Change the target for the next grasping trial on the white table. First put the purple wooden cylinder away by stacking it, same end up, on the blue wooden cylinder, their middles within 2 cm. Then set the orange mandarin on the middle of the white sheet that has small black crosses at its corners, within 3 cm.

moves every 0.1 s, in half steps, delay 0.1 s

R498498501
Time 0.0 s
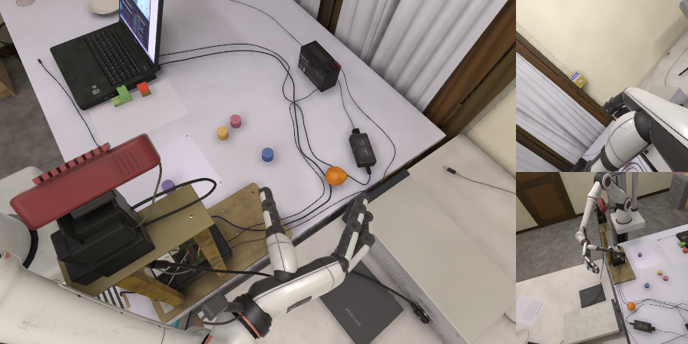C563 R522626300513512598599498487136t521485675i530648677m506649678r482650673l460647646e408557269

hold
Ri501500500m501500500r500485502l500497502
Ri503500500m502500500r501441491l502469509
Ri503500500m503500500r502417458l509424494
Rr503432425l510415454
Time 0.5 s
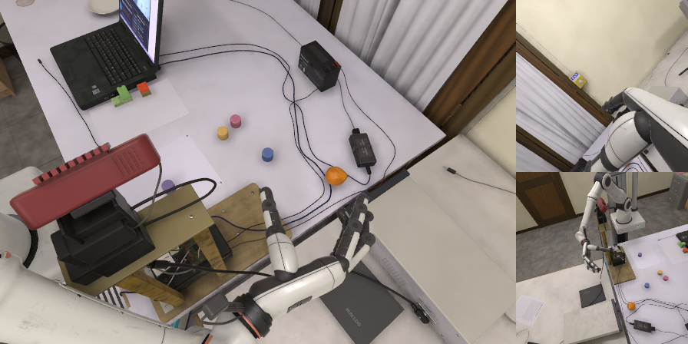C563 R522626300513512598599498487136t521485675i532648677m507649678r483605669l462624654e408557269

Rr502470436l506448436
Rl501488453
Rr501500492l500502479
Ri501498501r501501497l501501493
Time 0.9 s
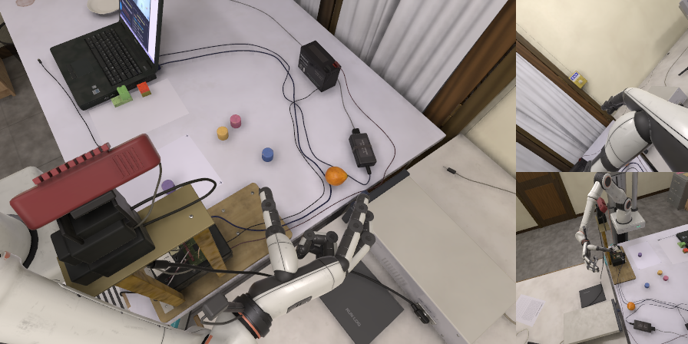C563 R522626300513512598599498487136t521484675i533648677m509649678r486556596l469555589e408557269

R504486485497498500500t500506501i501491501m500494500l501500496
R517466462494498502500t500511502i500486501m500488500r500500499
R523444441491498504500t500512501i500489500m500488500
R520428430486498508500t500512500i500490499m500488500
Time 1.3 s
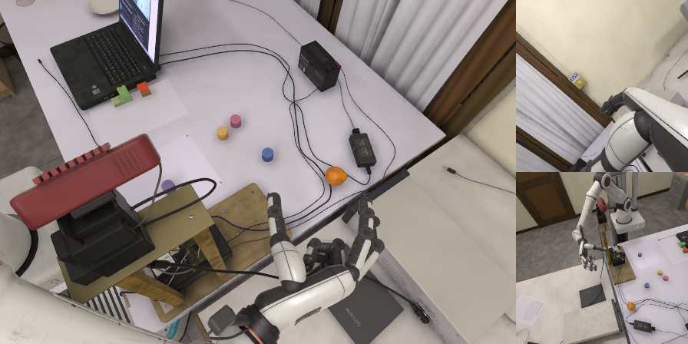C563 R525620292511516598599499489120t521495677i533634678m509638678r486557594l470555585e407556267

R514416428484498509500t500510500i500489500m500488500
R504410435483500510500t500511500i500488500m500488500
R494404445481502512500t500511500i500487500m500488500
R485396456478504514500t500510500i500495500m500488500
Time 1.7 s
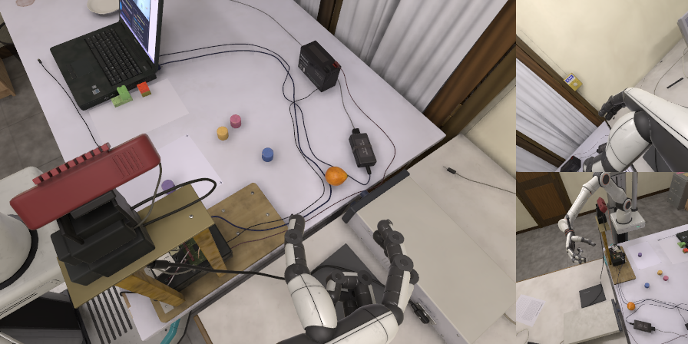C563 R527604279509527596599506489095t521507677i534622678m509625678r486557594l470555585e403554265

R478392481476504515500t500510500i500495500m500495500
R476390505474506519500t500503500m500496500
R475404541470506520500t500503500
R476420572469504518500t500500499
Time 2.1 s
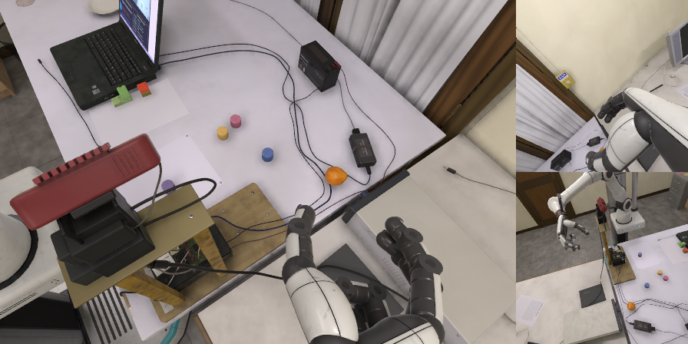C563 R523583275508545589597518483077t521517677i534615678m509616678r486557594l470555585e394548269

R478446598469502515500t500506500i500497500m500496500r500501498l500501498
R480470607471502514500t500501500i500499500m500499500r499500500l500500499
R478486611473500510500r500500501
R473494612474500509500i500501500l501500501
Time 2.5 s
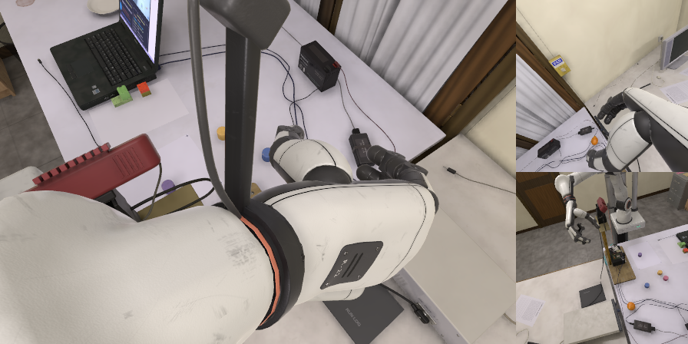C563 R518574299503566575593525474073t522519677i534613678m509614678r486557593l469555584e384542282

R471504609476502505500i500501500
R470510607480502503500
R466514605481502502500
R463518605483502498500
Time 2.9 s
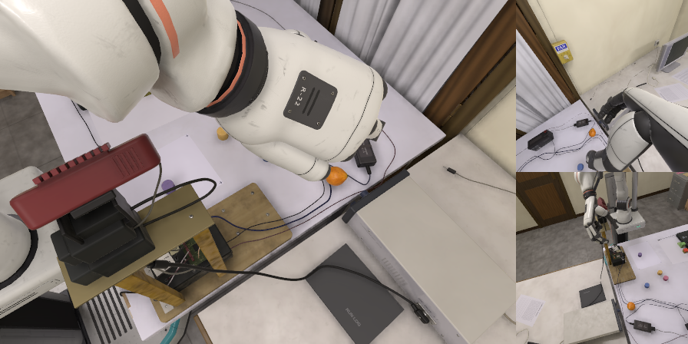C563 R512577322502577564592524468074t521518677i534614678m509614678r486557594l470556585e375540289

R458524601488502494500
R456532598492500493500
R454538589497498492500
R452546583498496491500
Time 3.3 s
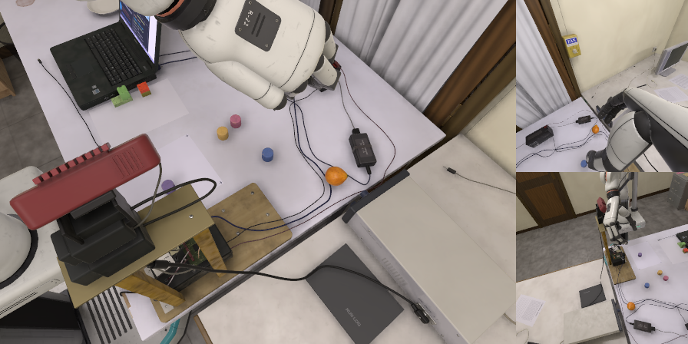C563 R503584343506581558593517466074t521518677i534614678m509614678r486557594l470556585e365538291

R449558575503496490500
R450568567508496491500
R451578554515498494500
R454588542519500496500
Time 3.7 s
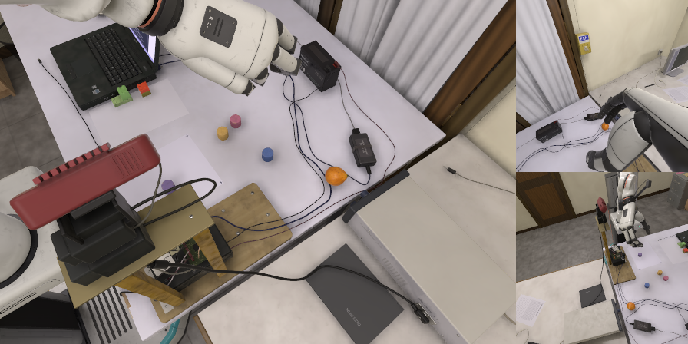C563 R494596358510579561594512469074t521518677i534614678m509614678r486557594l470556585e359538290

R455594531522502496500
R458600524525508497500
R467588512522512499500
R475568503516510501500
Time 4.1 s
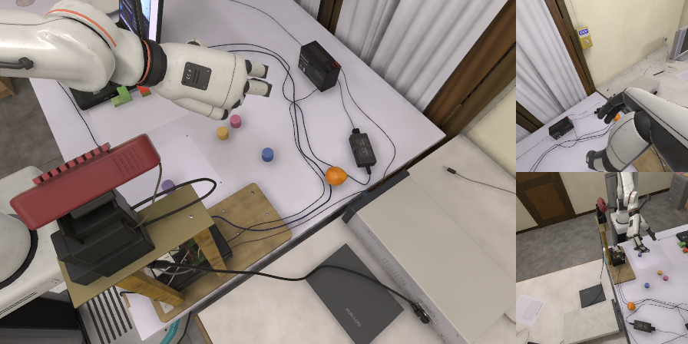C563 R484618366516566573593514467074t521518677i534614678m509614678r486557594l470556585e353538287

R482550503511510502500
R482548503508510501500
R480556503508512501500
R470576503508518501500
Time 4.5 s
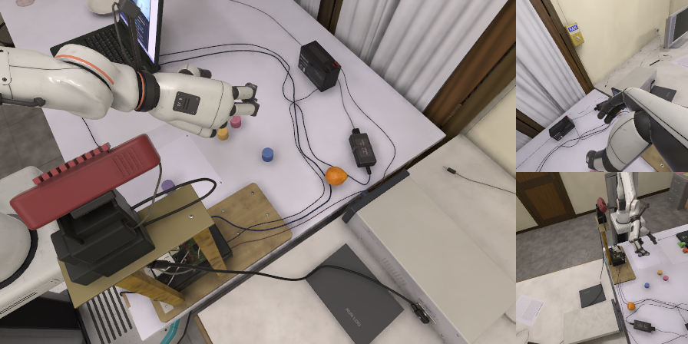C563 R480630367522561576590517461074t521518677i534614678m509614678r486557594l470556585e354538288

R462588503508522501500
R460584503502524503500
R460574503499524506500
R454574499496524505500
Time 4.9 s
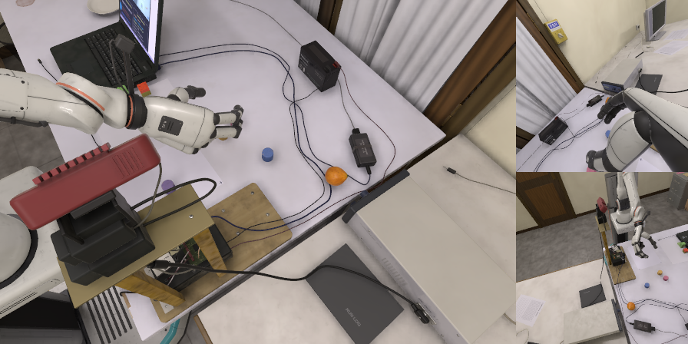C563 R473648368534559573582520446074t521518677i534614678m509614678r486557594l470556585e360538291

R450574497494526505500
R445576496492528509500
R435578493490530510500
R429576488487532510500
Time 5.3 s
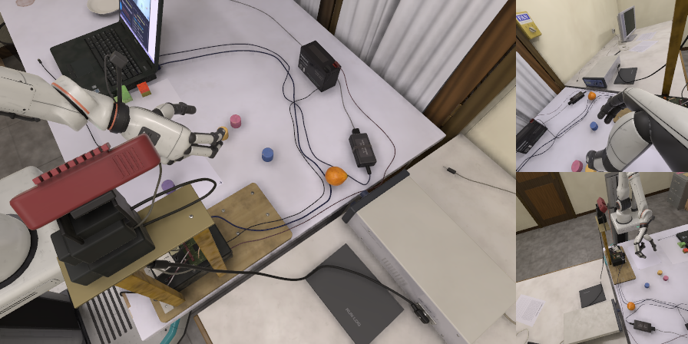C563 R463663367544564563569520431074t521518677i534614678m509614678r486557594l470556585e364539297

R426570480486532511500
R422568476486530511500
R423562470484530509500
R424560464484530509500
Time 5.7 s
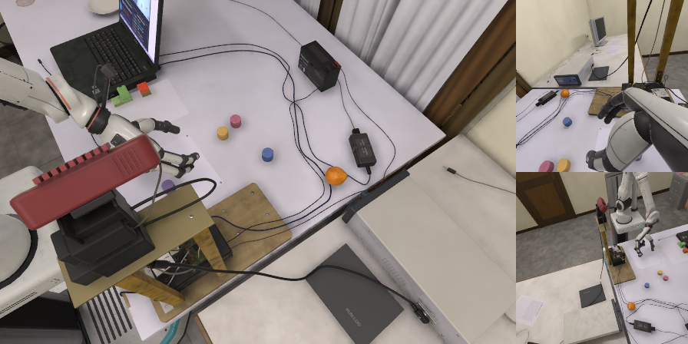C563 R444680359554574540545514412074t521518677i534614678m509614678r486557594l470556585e368542314

R429554458483528508500
R435550456482528506500
R449540458484524505500
R466530468488518501500
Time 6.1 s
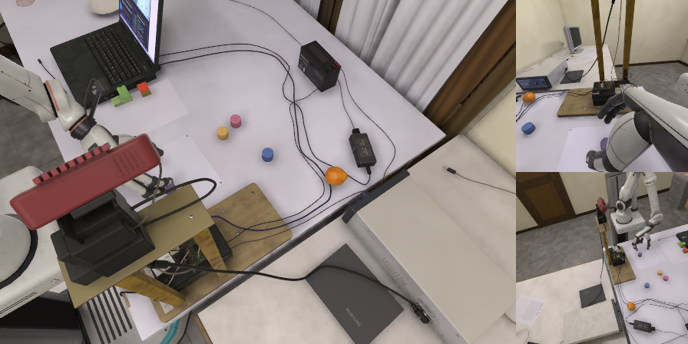C563 R429691349558579518526502403074t521518677i534614678m509614678r486557594l470556585e368548328

R482516483494510502500
hold
hold
hold
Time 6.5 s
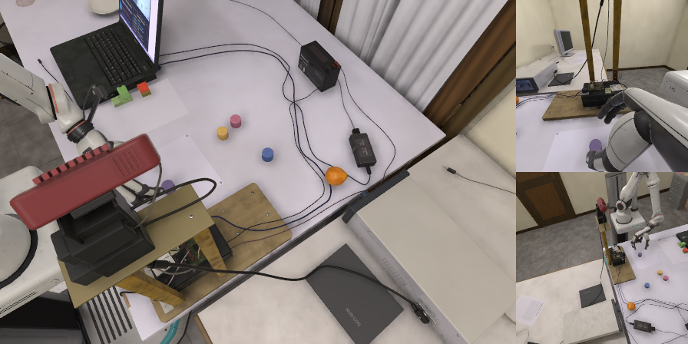C563 R427693346559580513522499402074t521518677i534614678m509614678r486557594l470556585e368549331

hold
R506512501t500501500i500499500m500499500
R511526504t500507500i500495500m500495500
R514536505t500510500
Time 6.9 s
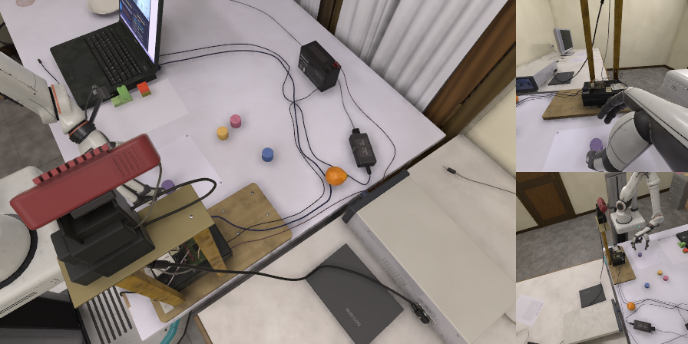C563 R428696347558580513522500402071t522520677i534613678m509612678r486557594l470556585e369551334

R512542503t500505500i500495500m500495500
R508540501t500504500i500495500m500495500
R506536501502498499500t500499500i500499500m500499500
R503530500t500504499i500498499m500498499r500500498l500500499
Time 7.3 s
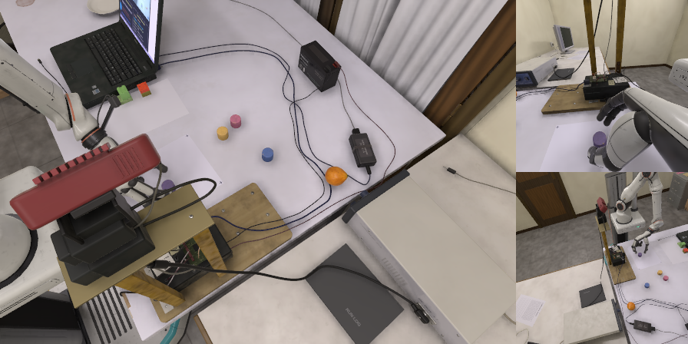C563 R430704348559580513522500402058t522527677i534607678m509606678r486557594l470556585e372556341

R500526500t500501500i500498500m500498500r500500499l500499500
R499520498t500503500i500498500m500498500l500500499
R499514498t500507499i500496500m500496499r500501497l500501497
R500508497501500502500t500501500i500499500m500499500r500500501l501500500
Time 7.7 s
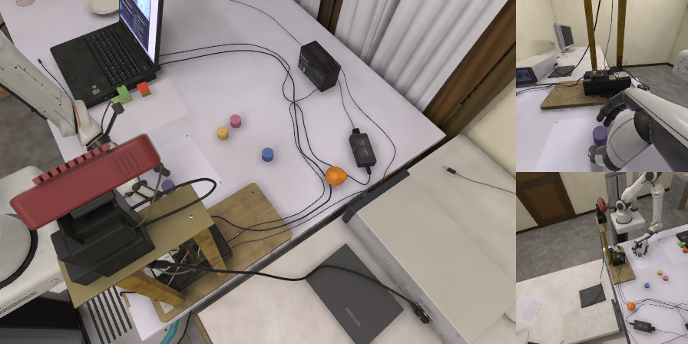C563 R430710348559580514522500403052t522531676i533604678m509604677r486557592l470556583e374562347

Rt500498500l500500501
R500498497
Rt500501500i500498500m500498500l500500501
Rt500508500i500492500m500492500
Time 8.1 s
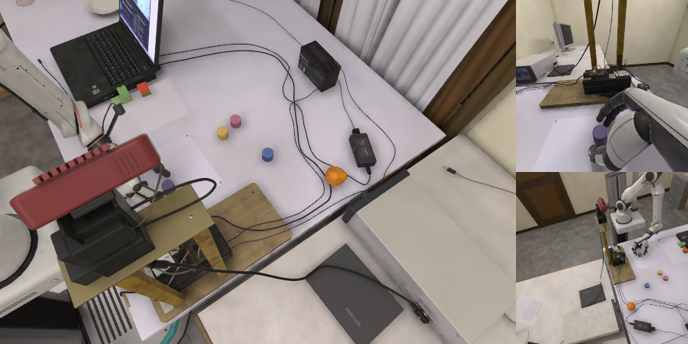C563 R430710348558580514522501403052t522530676i533603678m509603678r486557594l469556584e374561347

Rt500511500i500489500m500488500
Rt500510500i500489500m500489500
Rt500501500i500499500m500499500r500500499
Rt500504499i500499499m500499499r500500497l500500498
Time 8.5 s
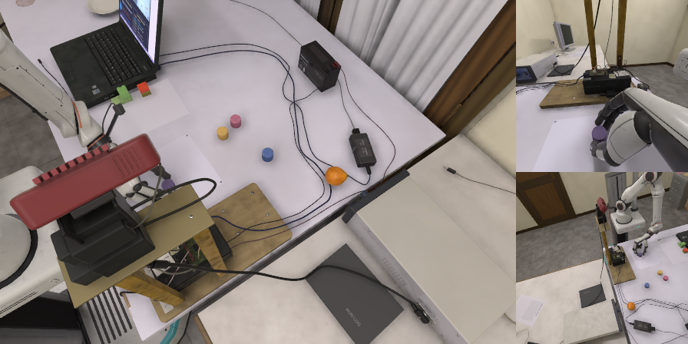C563 R430710348558580514522501403032t522539677i534592678m509593678r486557594l470555585e374561347

Rt500510498i499498499m500497498r500500496l501500496
Rt501511497i499495499m500495498r500500496l501501496
Rt501511497i499494499m500494498r500500496l501501496
Ri500493499m500493498r500500496l501501496
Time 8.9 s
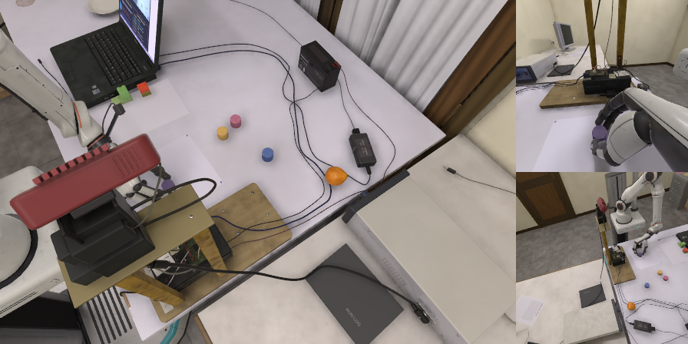C563 R430710348558580514522501403030t522542676i533593678m509593677r486557589l470556580e374561347

Rr500500496
Rt501511498r499501496l500501497
Ri499494498r499501496l500501497
hold
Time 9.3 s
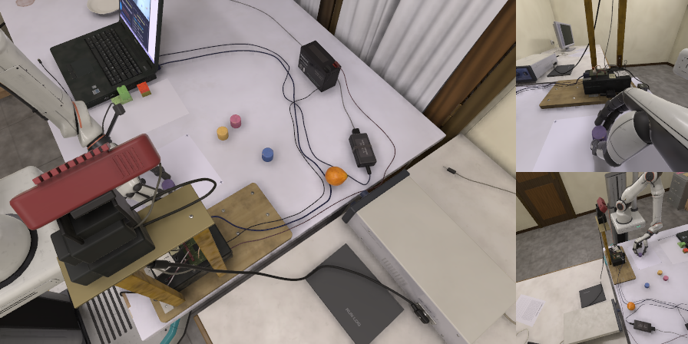C563 R430710348558580514522501403029t522541676i534592678m509592677r486557584l470558576e374561347

Rr500501497l500501497
hold
R500498497
Rr499502499l500501499
hold
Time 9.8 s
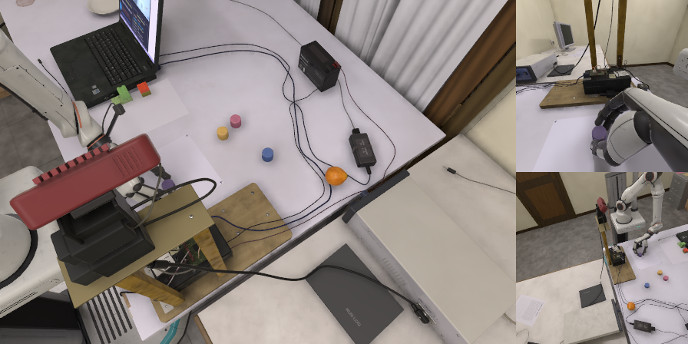C563 R431710348558580514522501403029t522541676i534591677m509592677r486559580l469559573e374561347

hold
R500482497r500502499
R500464497
R506446501
R518436504t501513497
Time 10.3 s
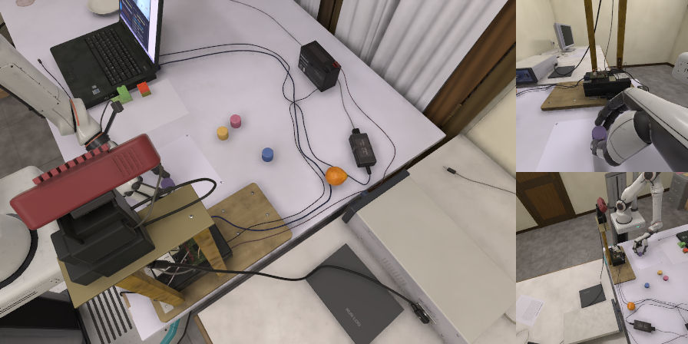C563 R430706348558580514522501403029t522541676i534591677m509592677r486561580l469560572e373558343

R542434513
R567442523
R584460530499498498500
R592478534
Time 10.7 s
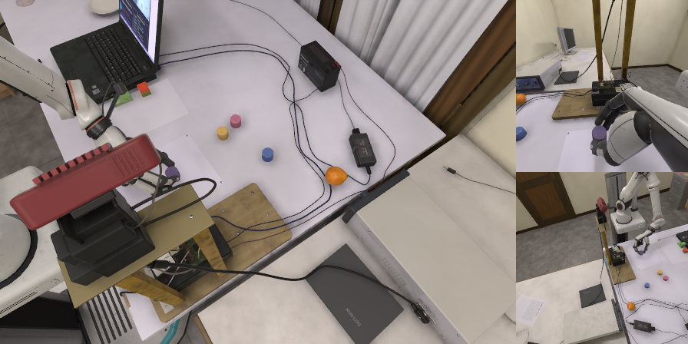C563 R439693351558580514523501403029t522541676i534592678m509592677r486561579l469560572e374551332

R599490536
R599492536501498494500
R599492536
R598494534
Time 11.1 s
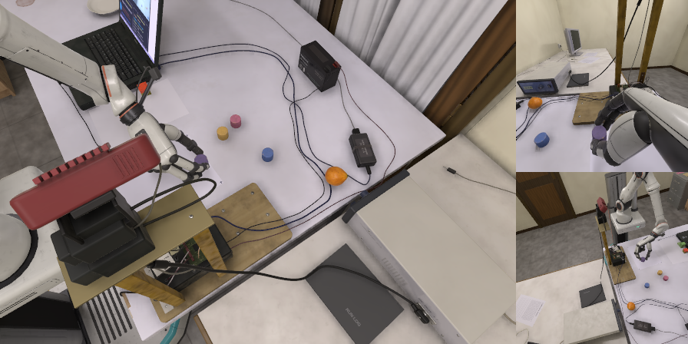C563 R460690359558580515524500403029t522541676i534592678m509592677r486561579l469560572e383554333

R598494534500498497500
R596494536
R593494535502498496500
R592496534
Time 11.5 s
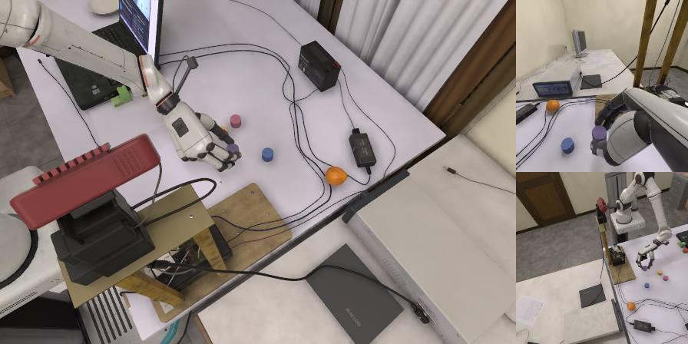C563 R485688368559580515525500403029t522541676i534592678m509592677r486561579l469560572e395562337

R581502529
R571510525500498497500
R552524519
R534534512
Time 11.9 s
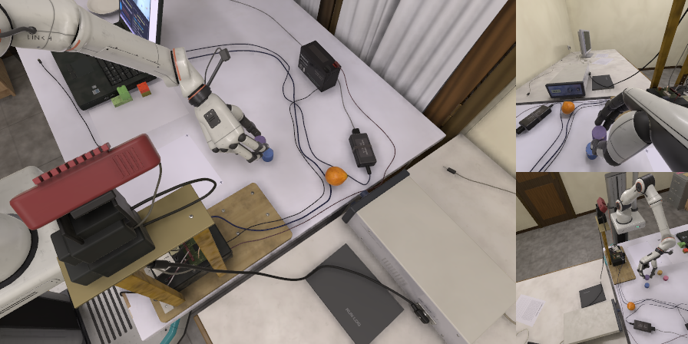C563 R502690374559579515525499403029t522541676i534592678m509592677r486561579l469560572e403571340

R516534505
R506528501
R499516498
hold
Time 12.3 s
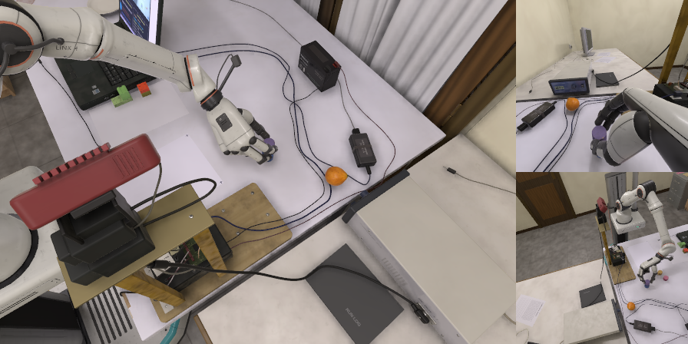C563 R505697375560579515526499403029t522541676i534592678m509592677r486561579l469560572e406575343

hold
hold
hold
R498508501
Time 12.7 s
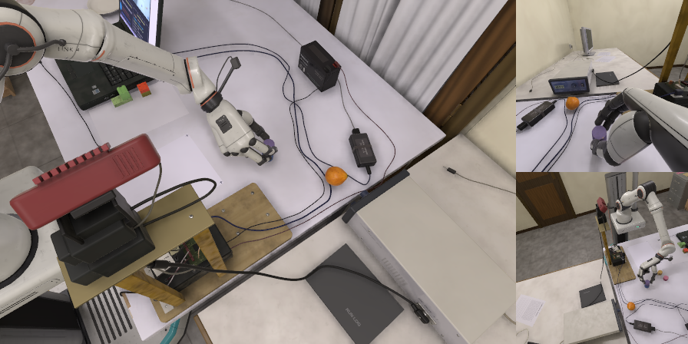C563 R505697375560579516526500403029t522541676i534592678m509592677r486561579l469560572e406575343

R497518502
R497520502
R498516501
R499514498
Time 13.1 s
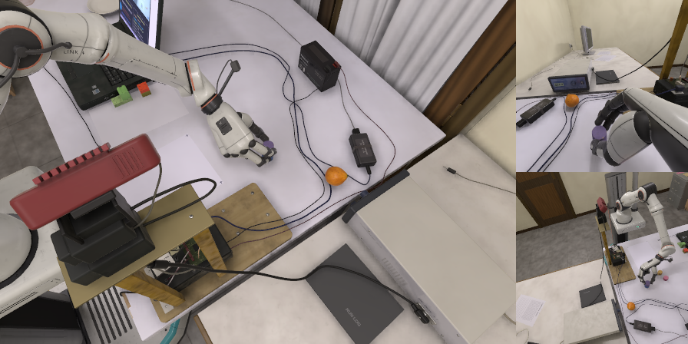C563 R505701376560579516526500403029t522541676i534592678m509592677r486561579l469560572e407578344

R499510498
hold
hold
hold
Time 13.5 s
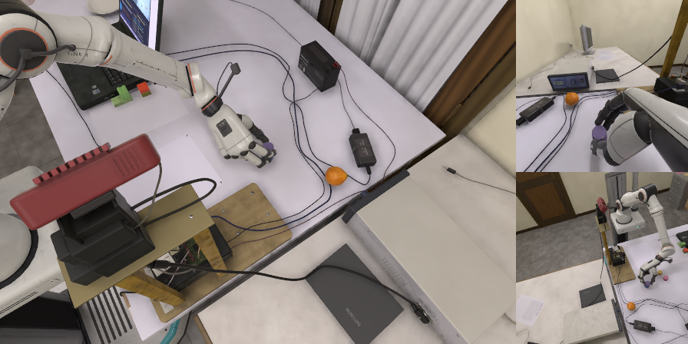C563 R505703376560579516526500403029t522541676i534592678m509592677r486561579l469560572e407579345

hold
Rt500506498i499497499m500497499
Rt499500500i500499500m500499500
Rt500499500i500501500m500501500
Rt500499500i500502500m500502500
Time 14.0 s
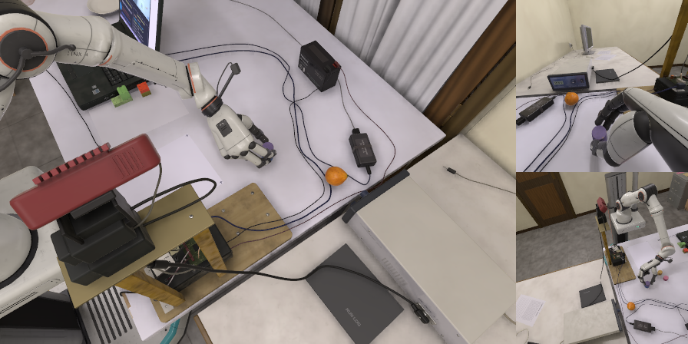C563 R505703376560579516526500403031t522540676i534592678m509592677r486561579l469560572e407579345

Rt500498500i500503500m500503500
Rt500498500i500503500m500503500
Rt500495500i500505500m500505500r500497504l501497503
Rt500495500m500505500r500496505l500498504
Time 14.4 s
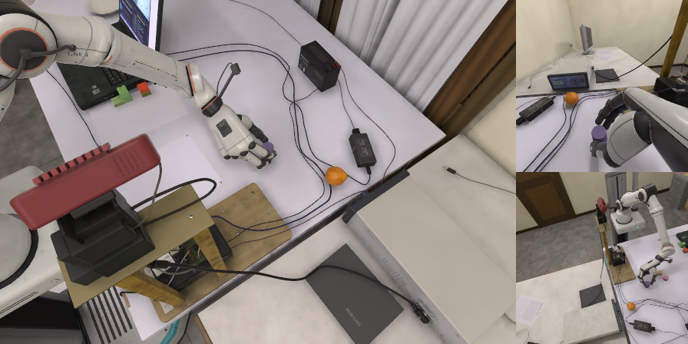C563 R505703376560579516526500403039t522537676i534597678m509597677r486560580l469559573e407579345

Ri500503500r500498509l501497508
Rr500499506l501500505
Rl501500503
Rr500500503l500500502
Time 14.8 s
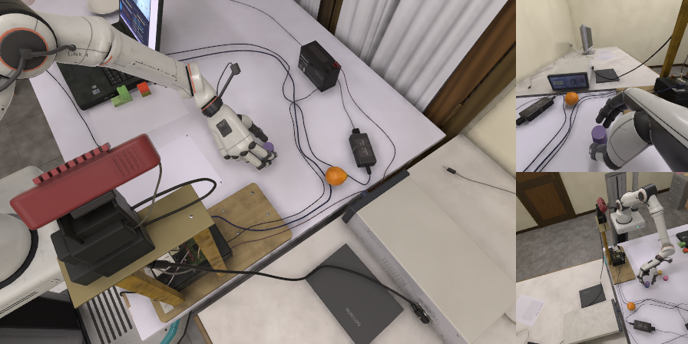C563 R505703376560579516526500403045t521533676i534600678m509600677r486557589l469557580e407579345

Rr500500503l500500502
Rr500500503l500500502
Rr500500503l501500502
R499490498t500493500i500507500m500506500
R499478498t500488500i500512500m500512500l501499502
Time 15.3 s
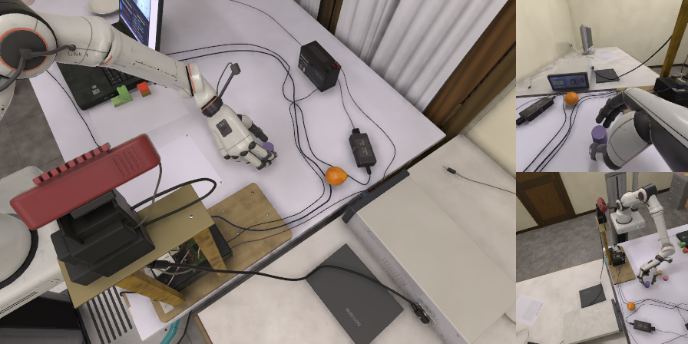C563 R505702376560579516526500403048t521532676i534601678m509602678r486557593l470556583e407578345

R500460497t500484500i500516500m500516500
R500444497t500486500i500513500m500513500
R510432493
R525426487502504499500
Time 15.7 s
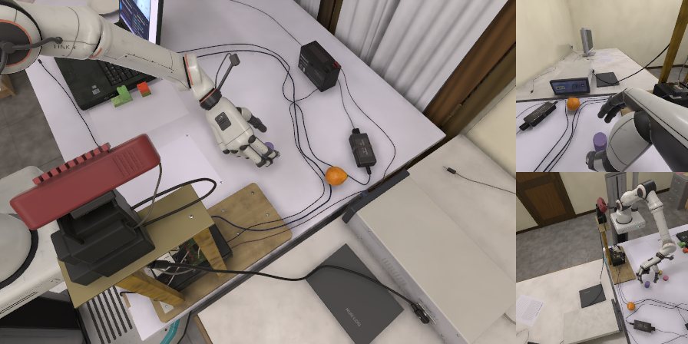C563 R505691375560578516526500403083t521514676i534619678m509619678r486557594l470555584e404572341

R548436474500508497500
R568458464500510497500
R583478458500510497500
R587486456500510497500
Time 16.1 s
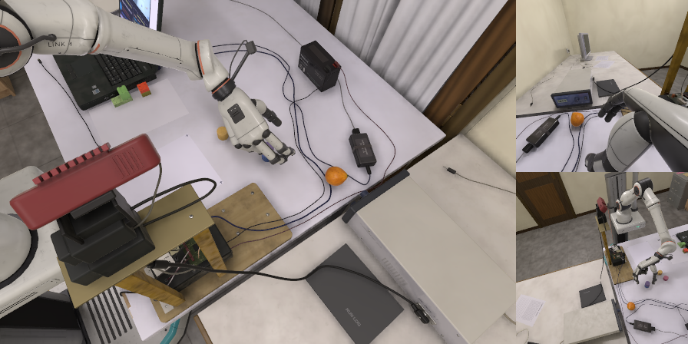C563 R517682369562578513520500402085t521513676i534619678m509619678r486557594l470555584e406571337

R585488457502512496500
R583488458501512494500
R577496460501510494500
R571506465501508494500
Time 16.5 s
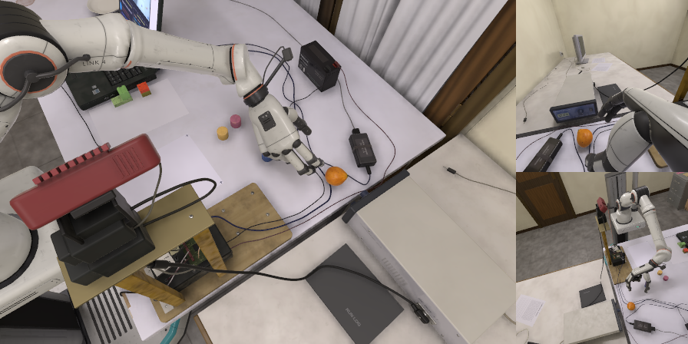C563 R536679360564577508512500401085t521513676i534619678m509619678r486557594l470555584e415578335

R559520476501506494500
R548534484500506497500
R533540491500504497500
R519540496
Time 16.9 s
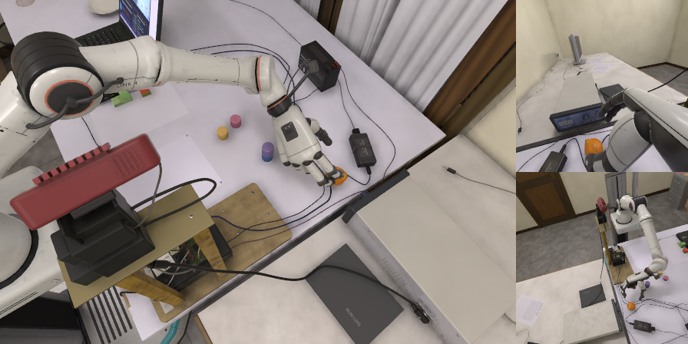C563 R549686355565576504506500400085t521513676i534619678m509619678r486557594l470555584e425591334

R513534500500502497500
R508526501
R503516500
R500506500
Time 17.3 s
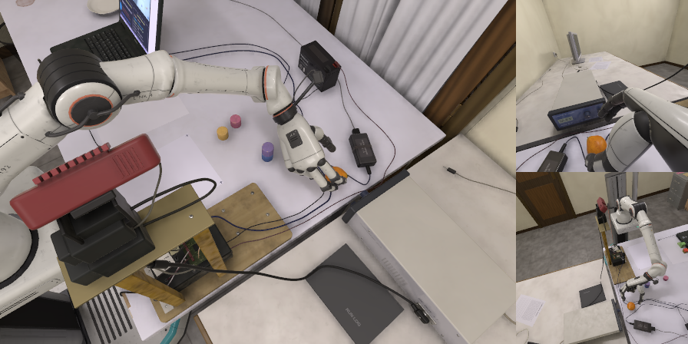C563 R551692355566575504505500400085t521513676i534619678m509619678r486557594l470555584e427598335

hold
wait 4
R497498500
hold
hold
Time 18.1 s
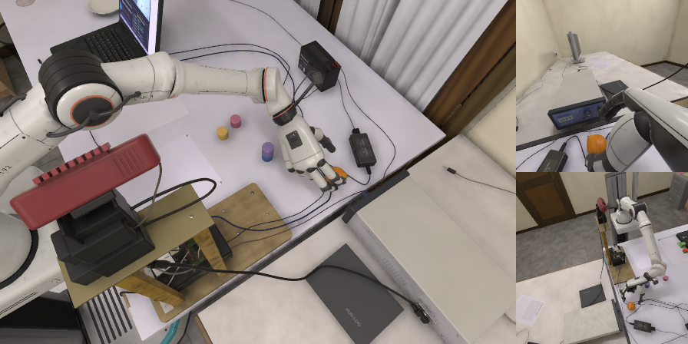C563 R551692355566575504506500400085t521513676i534619678m509619678r486557594l470555584e427598335

R499496498
hold
R499500498t500503500i500498500m500498500
R504512499t500507500r500500499
R510524500t500502500r500499500
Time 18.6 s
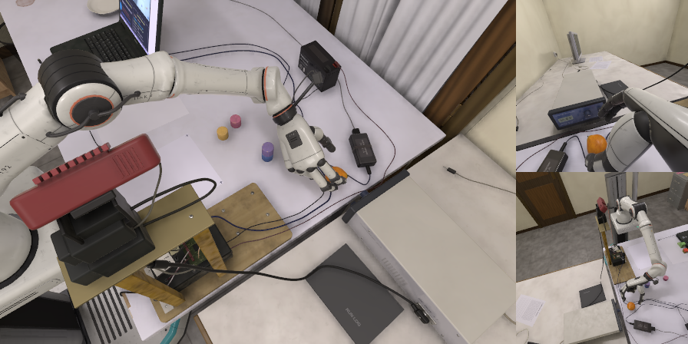C563 R551692355566575504506500400084t521514676i534619678m509619678r486557594l470555584e427598335

R511534502r500499500
R510540500r500500501
R507538500500498497500r500501500
R504534499
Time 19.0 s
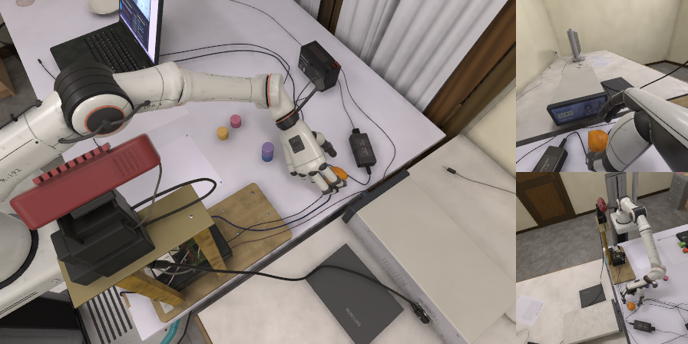C563 R554700355566575504505500400080t521516676i534617678m509617678r486557594l470555585e429606336

R500528500
R499526498
R500518500
R499514498
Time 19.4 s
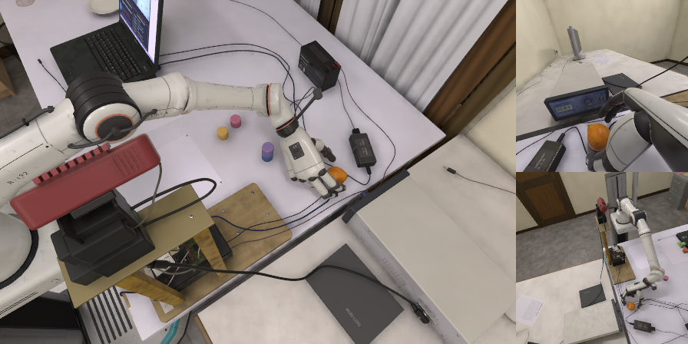C563 R555707355566575504506500400080t521516676i534617678m509617678r486557594l470555585e430611337

hold
R499500498
hold
Rt500503500i500497500m500498500
